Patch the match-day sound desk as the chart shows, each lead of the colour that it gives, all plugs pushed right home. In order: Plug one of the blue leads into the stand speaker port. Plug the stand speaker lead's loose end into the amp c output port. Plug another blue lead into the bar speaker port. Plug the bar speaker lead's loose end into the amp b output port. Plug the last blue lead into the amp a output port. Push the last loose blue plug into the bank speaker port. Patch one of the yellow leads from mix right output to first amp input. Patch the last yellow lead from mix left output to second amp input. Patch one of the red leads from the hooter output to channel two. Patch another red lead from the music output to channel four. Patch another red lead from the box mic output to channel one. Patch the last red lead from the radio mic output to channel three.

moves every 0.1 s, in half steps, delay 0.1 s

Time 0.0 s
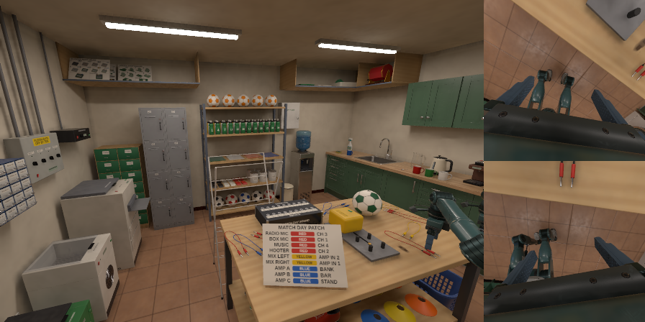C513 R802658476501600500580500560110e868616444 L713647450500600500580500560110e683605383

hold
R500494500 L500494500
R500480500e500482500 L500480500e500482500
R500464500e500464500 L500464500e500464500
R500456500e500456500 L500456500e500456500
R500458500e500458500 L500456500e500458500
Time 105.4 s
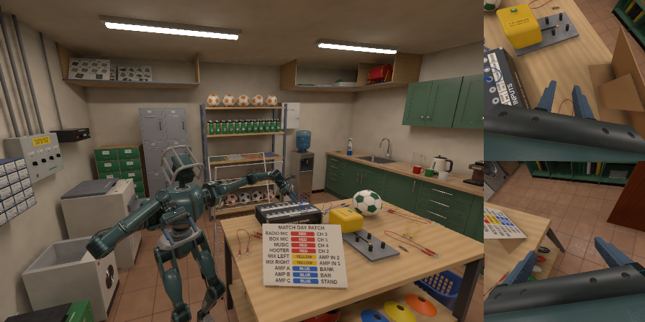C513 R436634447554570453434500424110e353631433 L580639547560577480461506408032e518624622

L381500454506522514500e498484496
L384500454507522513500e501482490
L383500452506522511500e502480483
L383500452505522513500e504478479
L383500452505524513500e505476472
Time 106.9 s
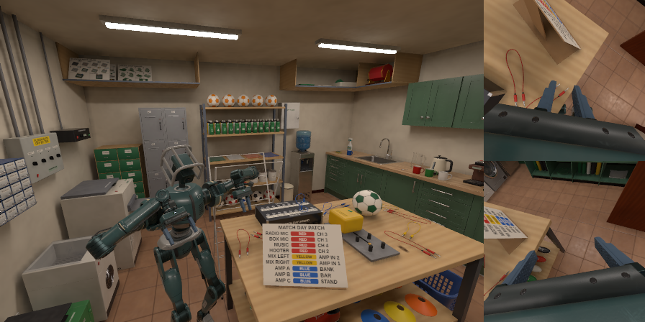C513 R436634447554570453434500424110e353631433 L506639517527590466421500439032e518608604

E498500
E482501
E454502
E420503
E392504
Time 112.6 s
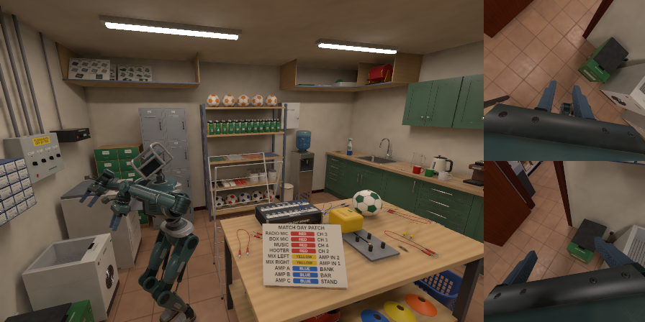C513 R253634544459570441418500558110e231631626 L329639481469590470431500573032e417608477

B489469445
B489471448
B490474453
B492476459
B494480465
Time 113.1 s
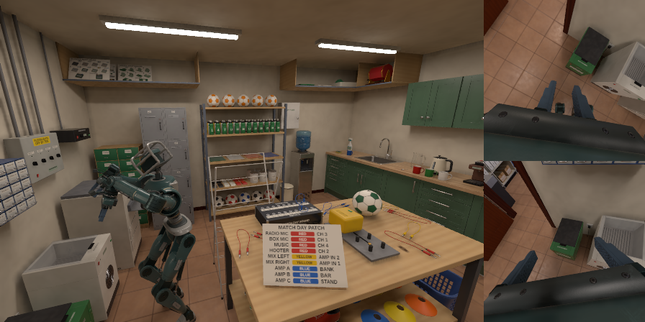C513 R238634581448570450431500572110e232631664 L301638504463590477446500584032e387608483

B495483471
B496487478
B497491485
B498496492
hold
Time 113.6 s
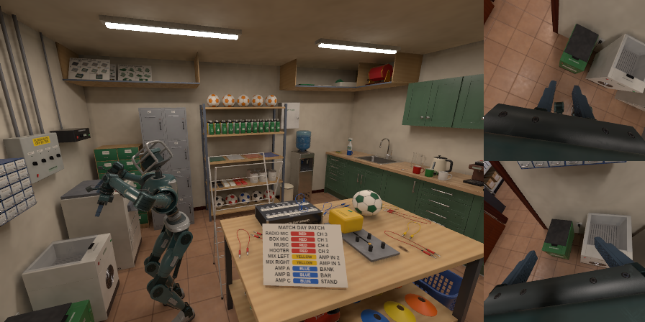C513 R234634596445570454437500577110e235631680 L291638514462590479453500588032e375608487

hold
hold
hold
hold
hold
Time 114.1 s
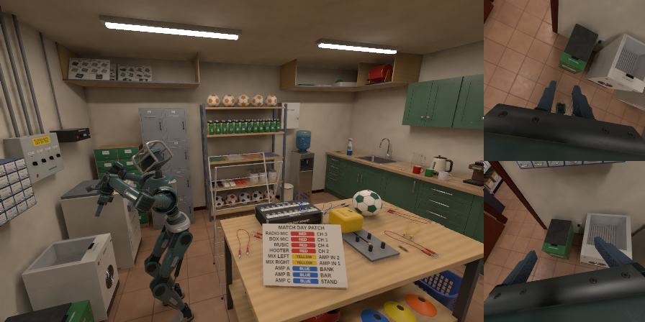C513 R235634595445570454437500577110e235631679 L292639514462590480453500588032e375608487

hold
B500499500
B499496499
B498492499
B497489498
B497486497
B496484497
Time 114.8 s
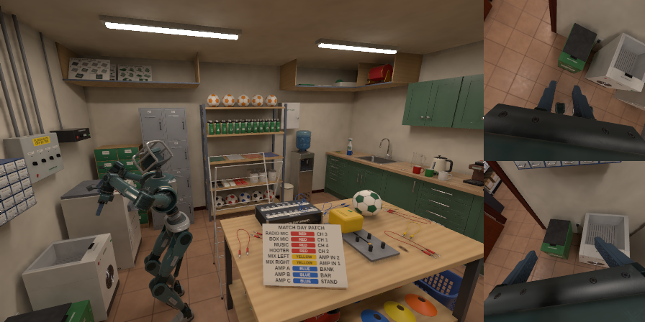C513 R233634600444570455437500578110e234631685 L289639519461590480454500589032e373608491

B495481497
B494478496
B494476496
B493474495
B493472495
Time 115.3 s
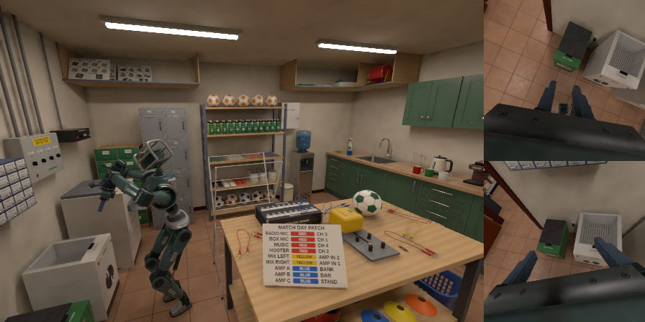C513 R229634614444570456438500579110e231631698 L284639532461590481455500589032e367608503

B493469495
B492467494
B491466494
B491465494
B491464494
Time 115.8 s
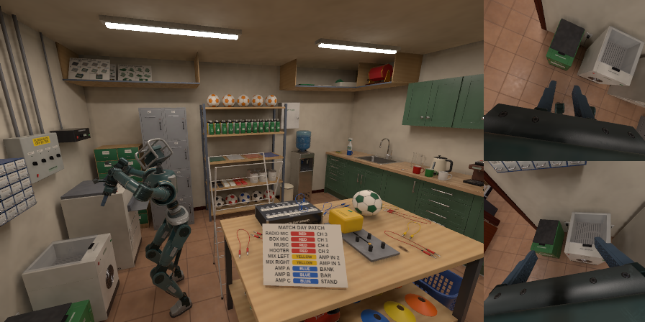C513 R223634635443570457440500580110e226631719 L276638551461590481457500590032e358608521

B490462493
B490462493
B490462493
B490462493
B490461493
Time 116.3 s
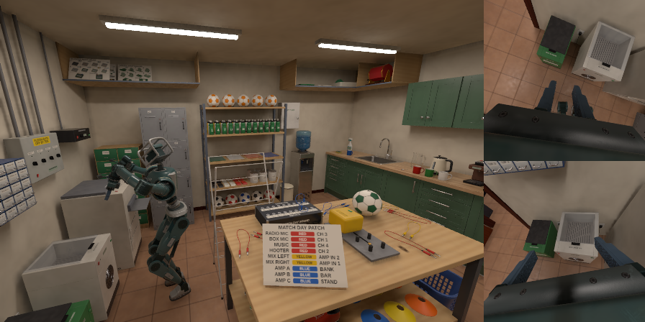C513 R216634659441570458442500582110e222631743 L267639574460590482459500591032e349608541

B491462493
B491463493
B491463494
B491464494
B491466494
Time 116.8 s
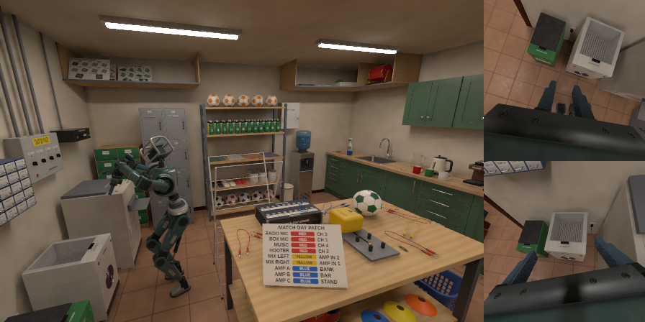C513 R210634682440570460444500583110e218631766 L259638596460590483462500592032e340608561

B491467494
B492469494
B493471495
B493473495
B493474495
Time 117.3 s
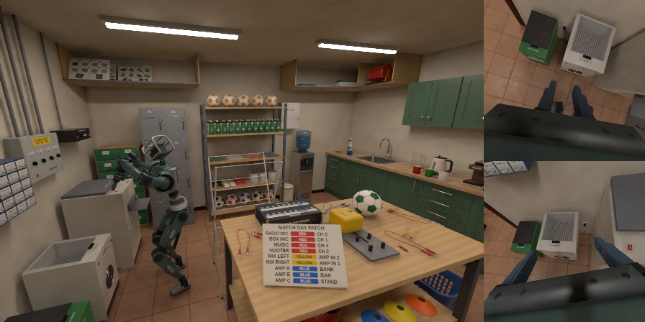C513 R206634702440570461446500584110e216631786 L253639614460590484464500593032e333608578

B494477496
B495480497
B496483497
B497486497
B497489498
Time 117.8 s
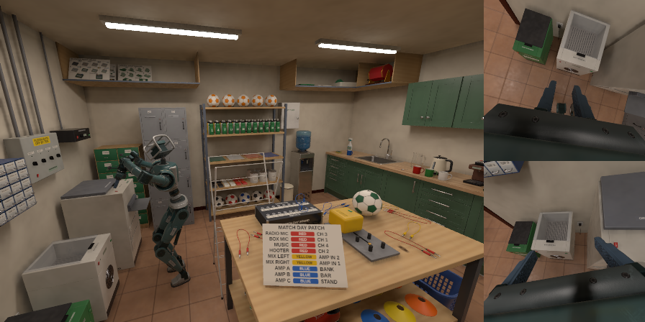C513 R204634714439570462447500585110e215631798 L250638626459590485465500594032e329608589

B498491499
B499494499
hold
B500499498
B500497496
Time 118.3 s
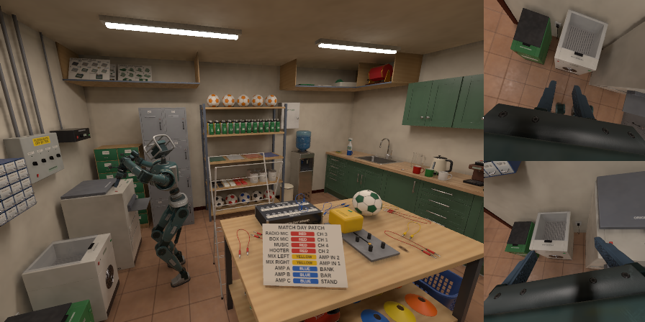C513 R203634717439570462448500585110e214631801 L248639629459590485465500594032e328608591

B500495493
B500493489
B500490485
B501488482
B501486479
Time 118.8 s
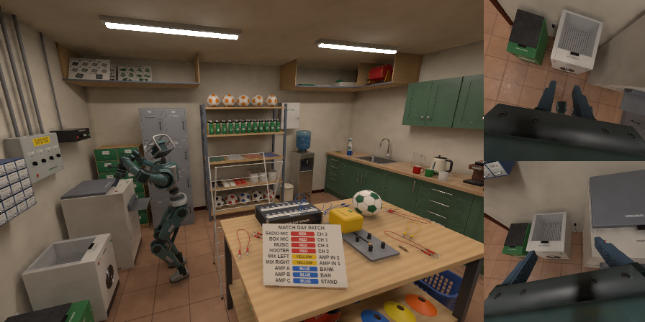C513 R201634727437570465452500588110e216631810 L242639637458590487470500595032e320608595

B501484476
B500482473
B500480470
B501478467
B501476464
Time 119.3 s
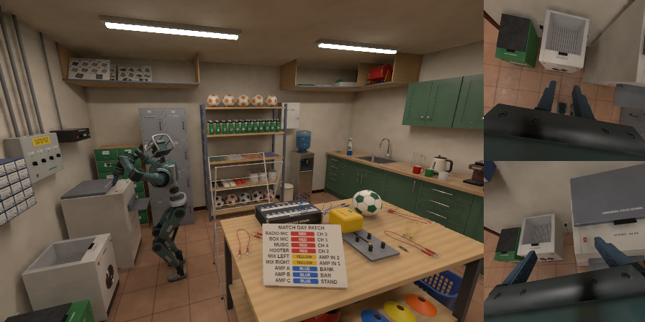C513 R198634749434570472462500592110e222631830 L229638655457590492480500598032e302608605

B501474461
B500473459
B500471457
B501470454
B501468452
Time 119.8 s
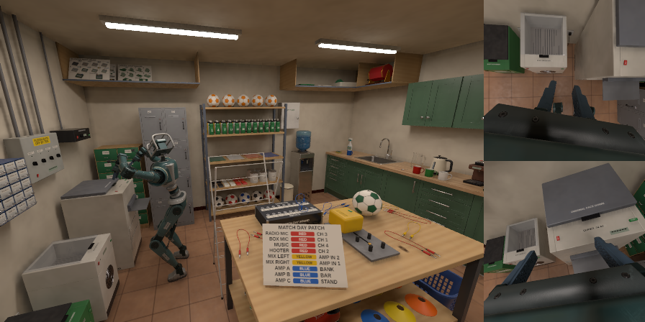C513 R198634782430570483477500597110e235631858 L213638684457590499496500600032e277608624

B501467449
B500465448
B500465447
B500464445
B501463443
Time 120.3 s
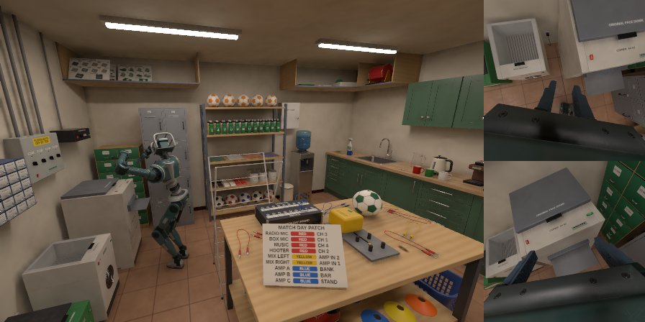C513 R205634823428570498497500600110e257631890 L201639724457590507517500599032e251608652

B501462442
B500461442
B500461442
B500461441
B500460440
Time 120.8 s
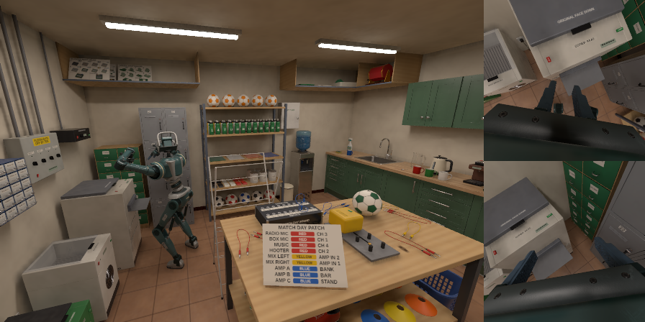C513 R223634866430570514520500598110e289631919 L197639771460590517539500592032e229608689

B500460440
B500460439
B501461441
B501461441
B500461441
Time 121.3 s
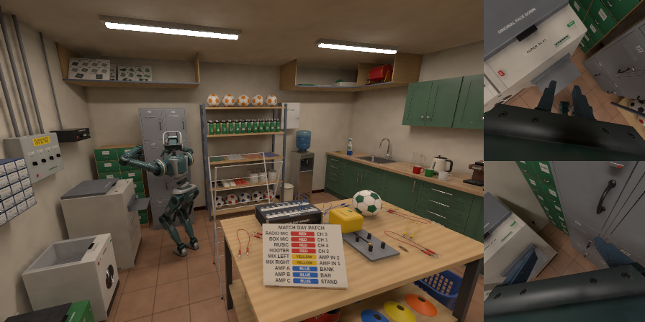C513 R251634905435570530542500591110e327631941 L203639818465590526559500581032e216608731

B500462442
B500462443
B500463444
B501464446
B501465447
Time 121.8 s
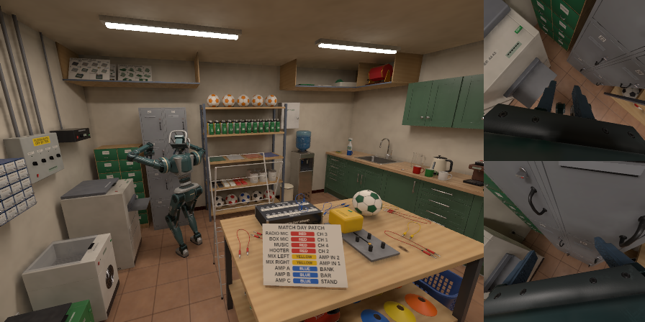C513 R285634934443570543561500580110e367631953 L219639860471590533575500566032e213608772

B501467449
B500468452
B500469454
B500471455
B501472457
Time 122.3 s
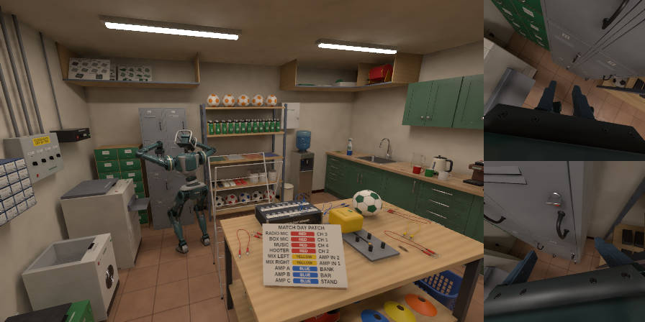C513 R318634953452570553574500567110e403631956 L240638892478590537586500551032e217608807

B501474460
B501476464
B501478466
B501479468
B501481472
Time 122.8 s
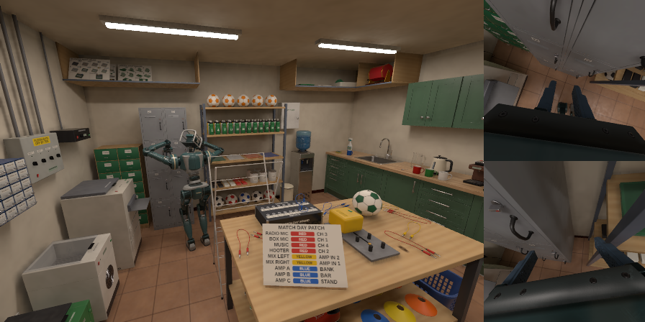C513 R345634963460570559583500556110e429631955 L259639913483590540592500539032e225608833

B500483475
B500485478
B501488481
B501490484
B500492488
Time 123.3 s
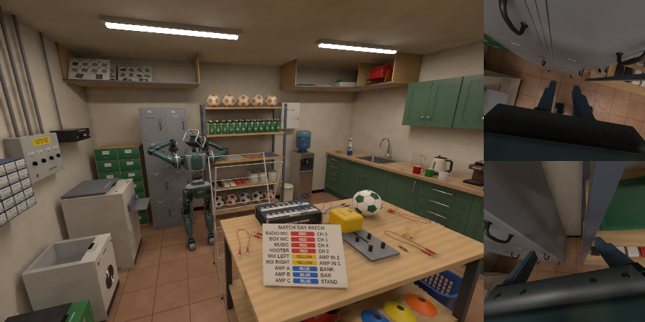C513 R361634967465570563587500549110e444631952 L271639925487590541595500531032e231608847

B500494492
B500496495
hold
hold
B500498499
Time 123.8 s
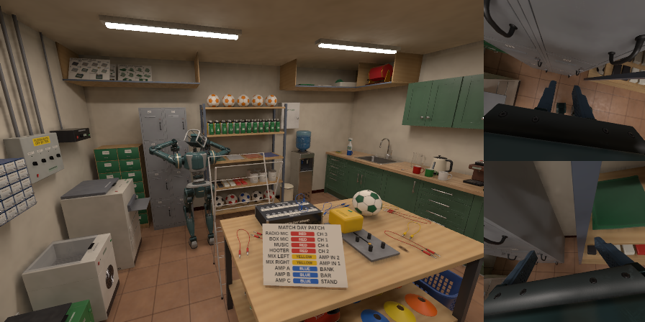C513 R365634967466570563588500547110e448631951 L274639927487590542596500529032e232608850

B500495499
B500493499
B500491499
B500489499
B500488499
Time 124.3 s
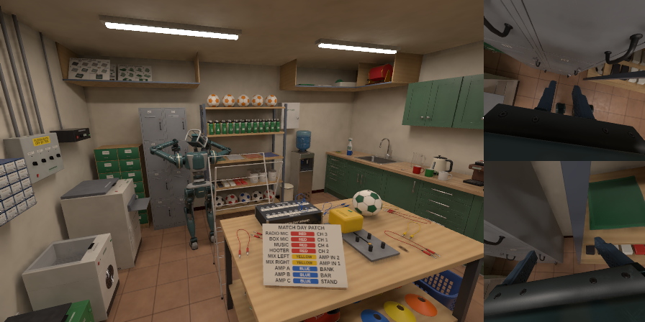C513 R369634969466570563588500547110e452631952 L278639929488590542596500529032e236608852

B500486499
B500484499
B500483498
B500481498
B500479498
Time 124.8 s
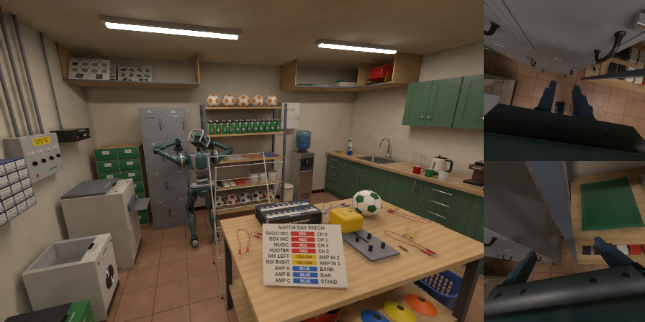C513 R378634972466570563589500547110e461631955 L287639933488590542596500528032e244608856

B500478498
B500476497
B499475497
B499473498
B500472498
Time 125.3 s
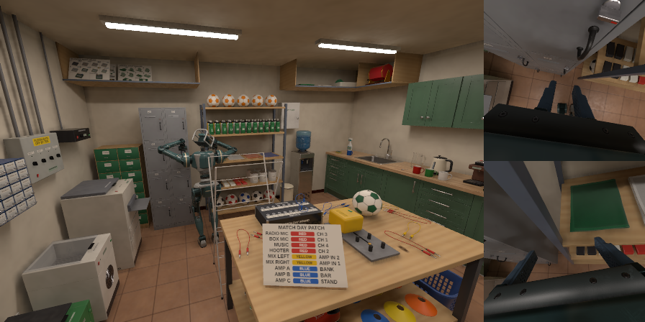C513 R392634977467570564589500546110e474631959 L301639938488590542596500527032e257608862

B500471497
B500469496
B500467497
B499466497
B499466497
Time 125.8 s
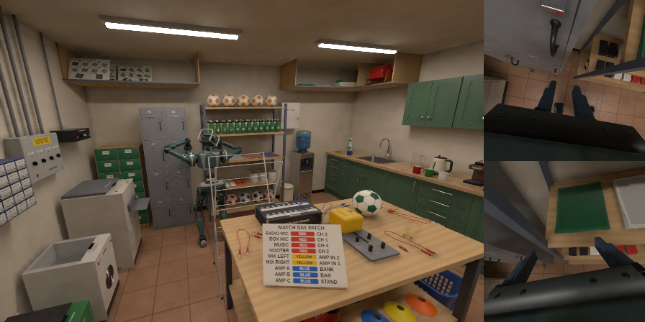C513 R410634983468570564589500545110e492631964 L318639946489590542596500526032e273608870

B500465496
B500464496
B500463496
B499463497
B499462497
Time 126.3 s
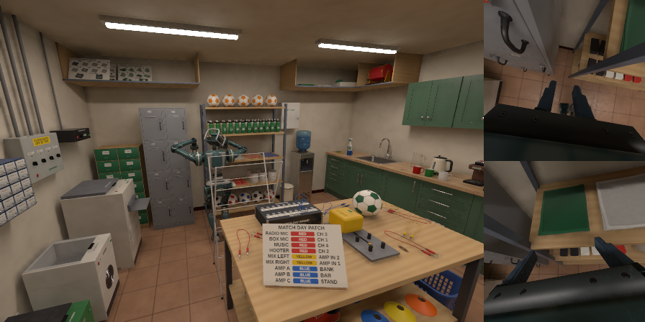C513 R430634990469570565590500543110e512631970 L338639953489590542597500525032e292608878

B499461496
B500461496
B500461496
B500460496
B499460496
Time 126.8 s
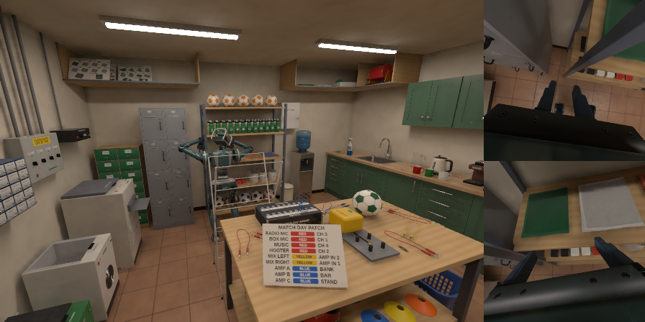C513 R452634997470570565591500542110e534631976 L360639962490590542597500524032e313608887

B499460496
B500460496
B500460496
B500460496
B499460496
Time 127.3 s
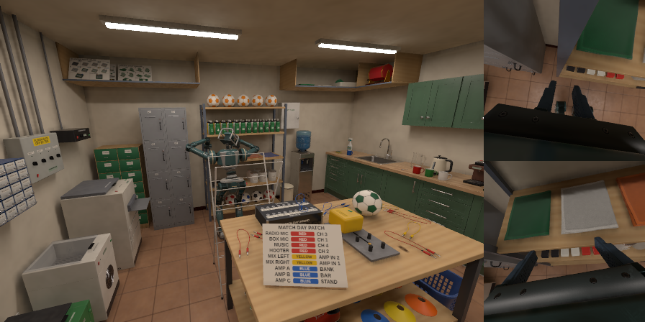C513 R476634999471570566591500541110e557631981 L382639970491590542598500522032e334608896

B499461496
B499461496
B500462496
B500463497
B500463497
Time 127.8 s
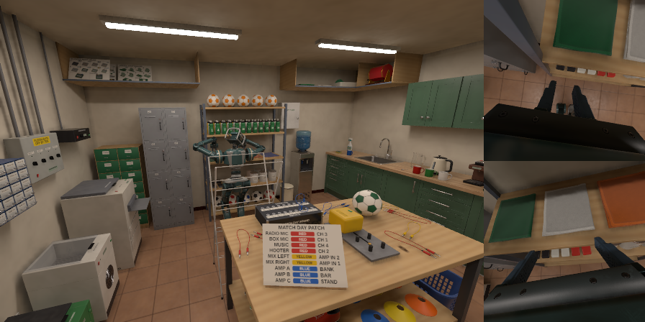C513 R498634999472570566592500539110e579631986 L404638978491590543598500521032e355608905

B499464496
B499465496
B500466497
B500466497
B500468497
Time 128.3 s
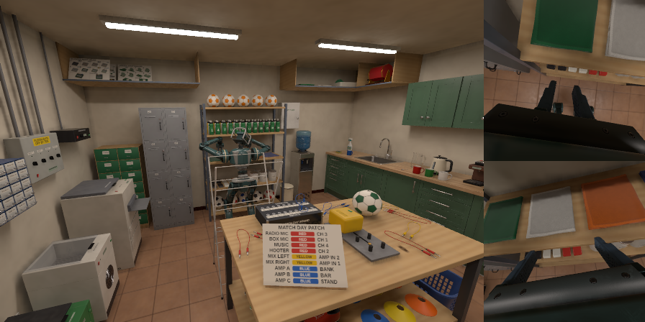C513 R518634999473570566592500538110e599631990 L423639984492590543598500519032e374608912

B500469497
B500471497
B499472497
B499473497
B500474498
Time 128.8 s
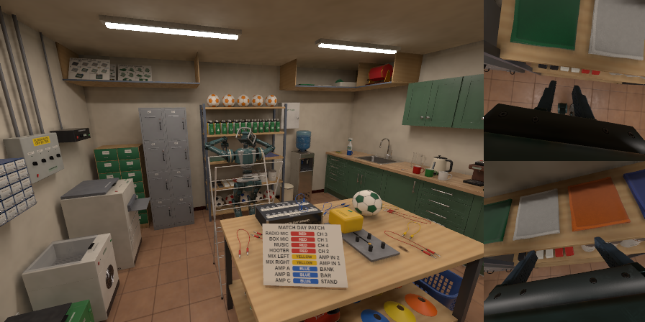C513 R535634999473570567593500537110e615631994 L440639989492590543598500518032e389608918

B500476498
B500478498
B500479498
B500481498
B500483498
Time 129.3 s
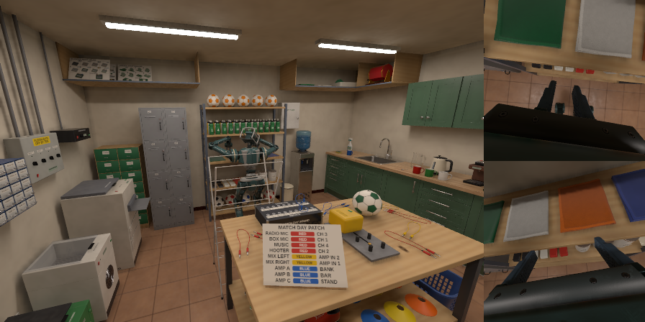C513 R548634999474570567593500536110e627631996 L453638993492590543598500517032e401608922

B500484498
B499486499
B499488499
B500490499
B500491499
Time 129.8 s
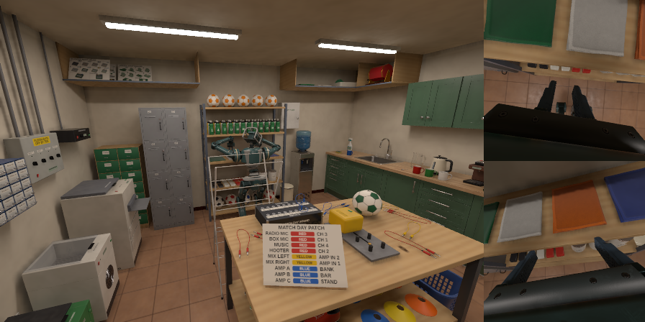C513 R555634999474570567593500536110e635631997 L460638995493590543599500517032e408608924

B500493499
B500495499
hold
hold
hold
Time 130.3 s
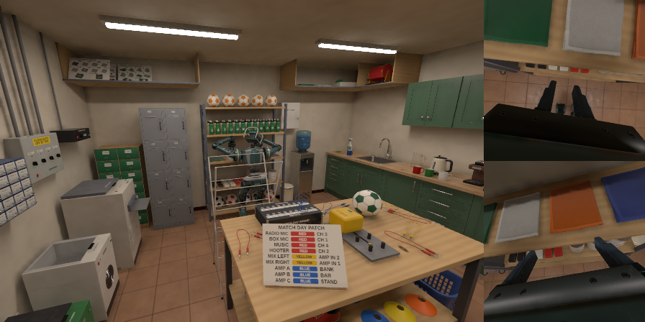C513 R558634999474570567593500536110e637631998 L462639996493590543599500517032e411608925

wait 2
B499499499
B495495492
B487488480
B479481467
B472475458
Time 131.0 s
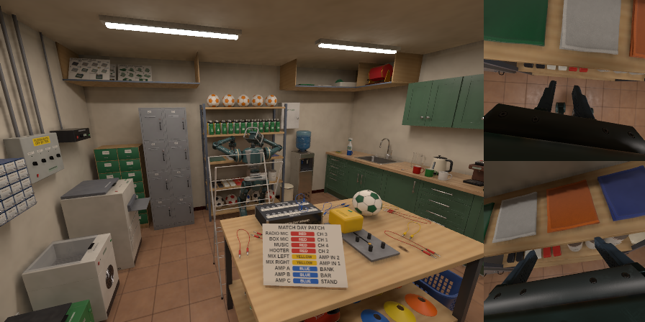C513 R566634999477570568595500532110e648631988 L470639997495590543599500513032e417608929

B468471452
B467470450
B469472453
B473476459
B479482468
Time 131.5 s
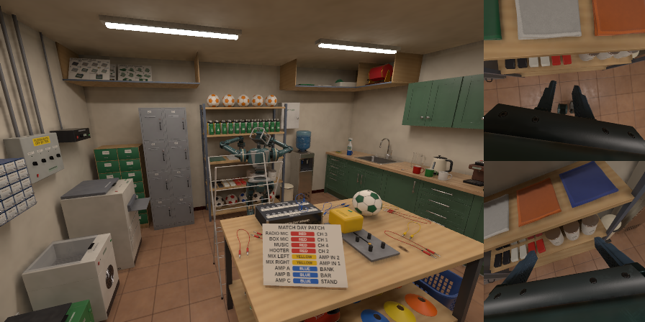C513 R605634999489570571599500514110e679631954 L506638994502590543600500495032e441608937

B487489479
B495495491
B501499494
B502498488
B502496477
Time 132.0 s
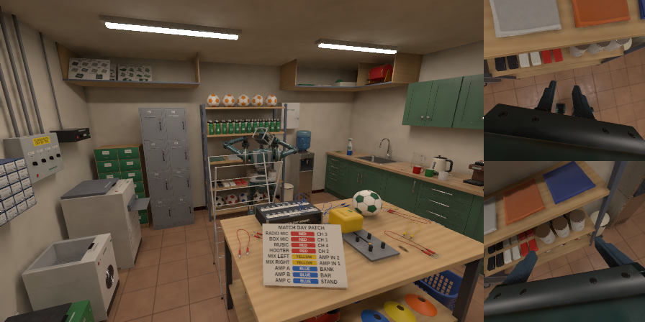C513 R616634993494570572600500508110e686631944 L516639993505590543599500488032e448608940

B502493467
B503491458
B503489450
B504488444
B504487437
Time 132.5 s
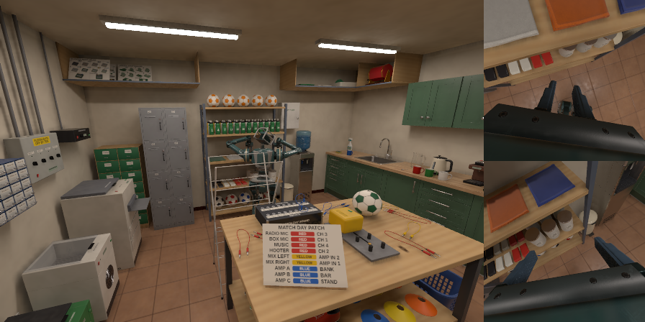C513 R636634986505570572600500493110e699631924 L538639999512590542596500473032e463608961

B504486432
B504485428
B505484424
B505484422
B505484421
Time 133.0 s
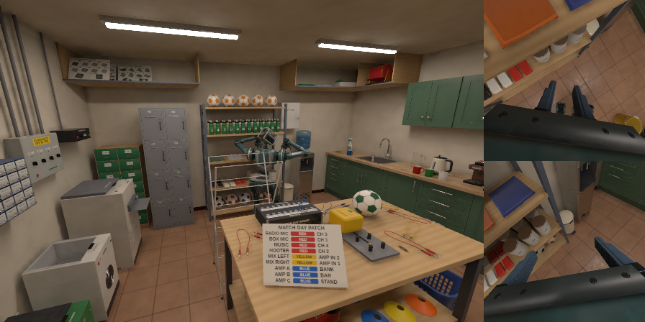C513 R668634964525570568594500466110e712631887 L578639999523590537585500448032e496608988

B504484421
B504484421
B505484423
B505485428
B504486432
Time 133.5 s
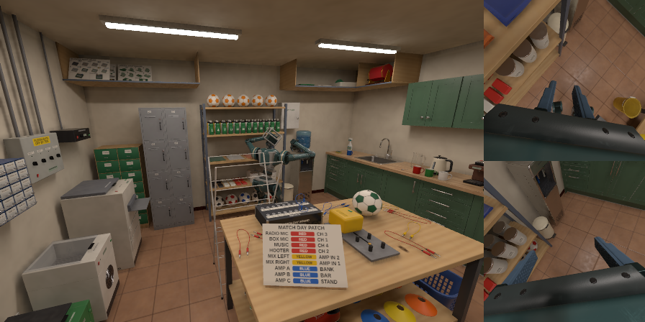C513 R695634932543570557579500439110e714631846 L621638998533590529566500425032e537608999

B504487438
B504489444
B503491451
B502492459
B502493468
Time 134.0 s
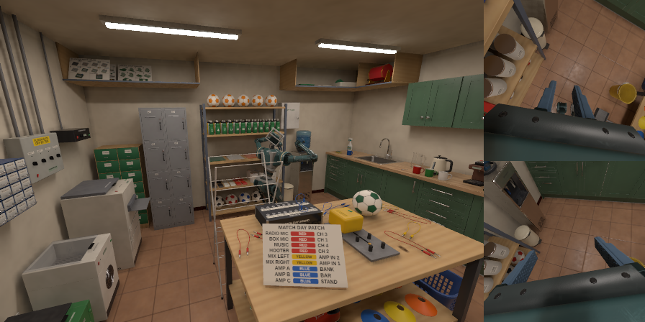C513 R708634904555570546564500423110e708631818 L650639985538590521548500412032e568608999

B502495477
B501497486
B501499494
B502500494
B505500488
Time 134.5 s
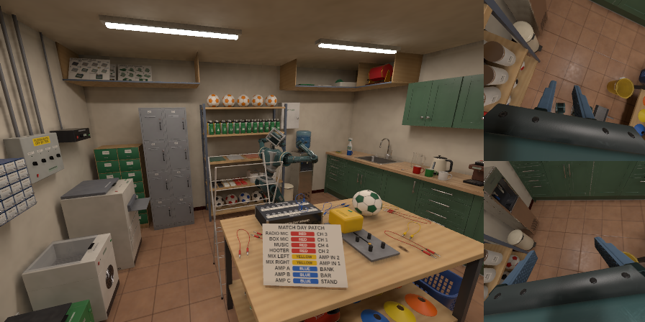C513 R710634895558570543559500419110e706631811 L658638979539590518542500409032e576608999

B508500479
B512500470
B515500462
B517500455
B519500448
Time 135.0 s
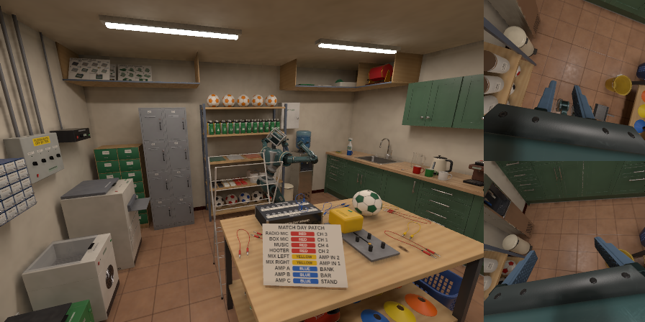C513 R716634886562570536550500413110e702631801 L673639975541590514532500405032e598608999

B522500441
B525500436
B527499432
B528499427
B529499423
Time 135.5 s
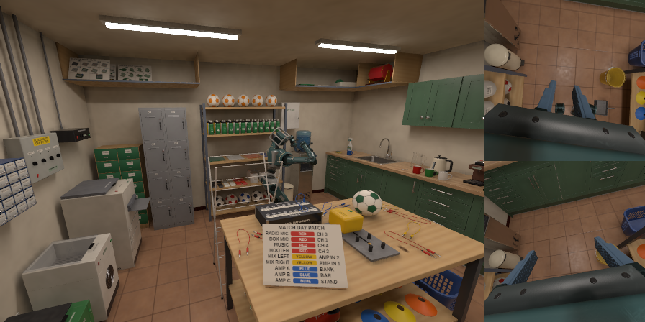C513 R725634862569570520528500404110e690631783 L704639960543590504509500400032e643608999

B529499421
B530499420
B531499420
B531499420
B530499421
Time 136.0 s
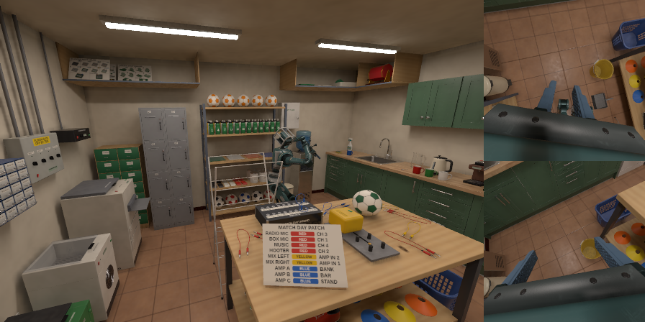C513 R727634831572570498497500400110e670631765 L737639929542590490478500402032e697608999

B529499423
B528499426
B527499431
B525499435
B522499440
